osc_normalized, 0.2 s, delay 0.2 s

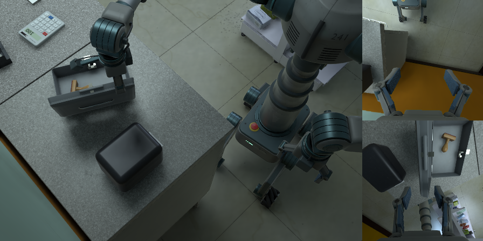R 578 -369 251, -4 -7 -100, -59 -81 8, 55. L 495 164 257, 0 0 -100, 0 100 0, 96. Base. Camera 947 103 1199, -36 -24 -90, -60 80 2

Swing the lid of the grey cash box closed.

[-0.044, -0.064, -0.110, 0.043, -0.031, -0.003, 0.21, 0.000, 0.000, 0.000, 0.000, 0.000, 0.000, -1.00, 0.000, 0.000, 0.000]
